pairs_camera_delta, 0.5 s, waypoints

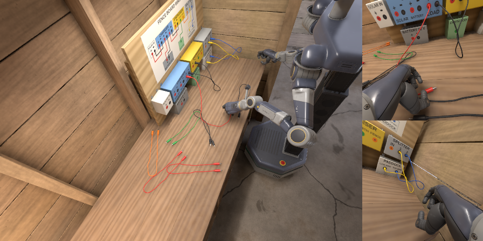R 589 -450 1397, -29 27 92, -44 -89 12, 11, tips 17 29 106, 18 65 108, 6 43 74, -10 40 66, -21 39 60. L 332 -79 1244, 20 18 96, 98 0 -20, 10, tips 18 -29 106, 17 -65 108, 6 -43 74, -10 -40 66, -21 -39 59. Base. Camera 1047, -16 -57 -81

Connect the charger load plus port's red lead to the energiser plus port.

R: position x=+0 y=+0 z=+0 rotation rx=-0.1 ry=+0.0 rz=+0.0 grip=-1 thumb thumb_x=-1 thumb_y=+0 thumb_z=+0 index index_x=+0 index_y=+0 index_z=+0 middle middle_x=+0 middle_y=+0 middle_z=-1 ring ring_x=+0 ring_y=+0 ring_z=+0 little little_x=+0 little_y=+0 little_z=+0 | L: position x=+1 y=+11 z=+27 rotation rx=-4.2 ry=-0.6 rz=+0.4 grip=+1 thumb thumb_x=+0 thumb_y=+0 thumb_z=+0 index index_x=+0 index_y=+0 index_z=+0 middle middle_x=+0 middle_y=+0 middle_z=+0 ring ring_x=+0 ring_y=+0 ring_z=+0 little little_x=+0 little_y=+0 little_z=+0 | base forward=+0 left=+0 turn_left=+0.0
